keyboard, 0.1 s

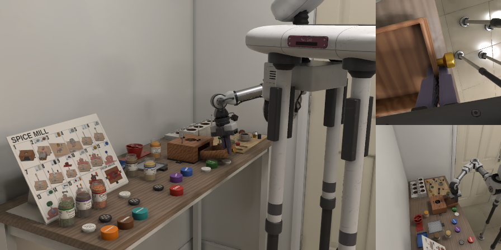R 174 557 1854, 18 98 -10, 83 -21 -52, 5. Base. Camera 620, 0 23 97, 100 0 0

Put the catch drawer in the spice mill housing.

> f1 x5
